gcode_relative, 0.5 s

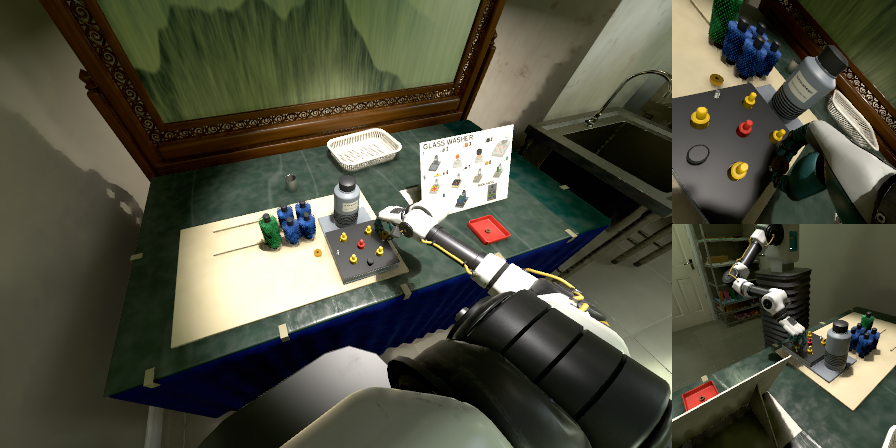R 415 -460 88, 2 -1 -100, 99 13 2, 19, tips 15 30 124, 24 65 125, 7 64 125, -10 42 56, -22 42 51. Base. Head -32 49. Camera 63 -47 745, 55 -34 -76, -52 -85 0

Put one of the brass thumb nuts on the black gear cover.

G91 G1 X0.0 Y-0.2 Z-11.4 A0.0 B0.0 C-0.2 S4.4
